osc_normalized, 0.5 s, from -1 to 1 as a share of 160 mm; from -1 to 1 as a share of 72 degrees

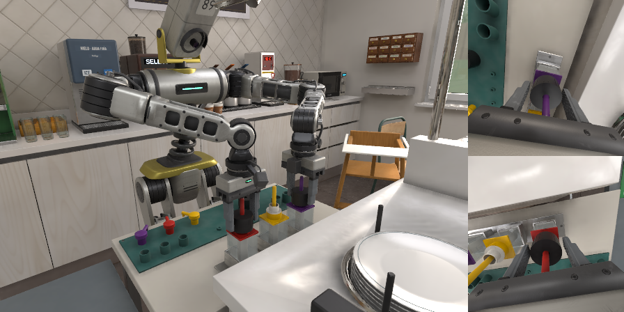R 495 -93 931, 0 0 -100, 6 -100 0, 64. L 490 116 931, 0 0 -100, 100 1 0, 62. Base. Camera 977 -457 1279, -78 56 -30, 59 81 -2

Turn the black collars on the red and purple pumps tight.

[0.000, 0.000, 0.000, 0.000, 0.000, -0.045, 0.14, 0.000, 0.000, 0.000, 0.000, -0.001, -0.054, 0.14, 0.000, 0.000, 0.000]
